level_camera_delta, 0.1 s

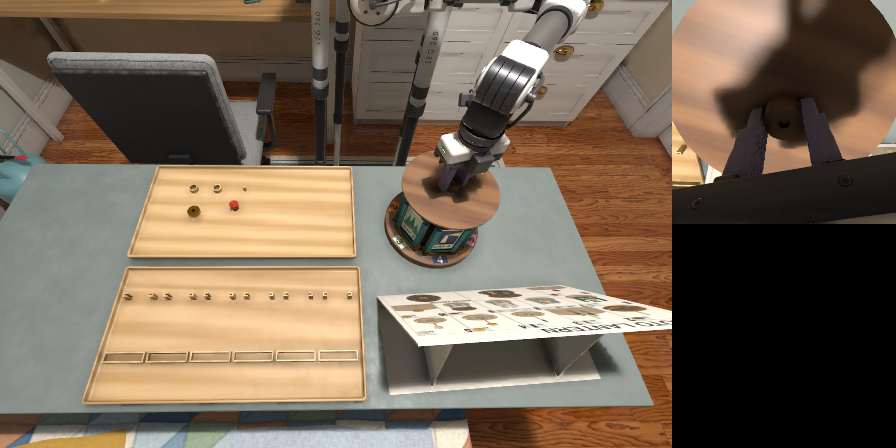R 248 526 414, 0 100 0, 96 0 28, 31. Base. Camera 1509, 2 86 51, 100 -2 0

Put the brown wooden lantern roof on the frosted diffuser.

R500519500500500500469 B500500500
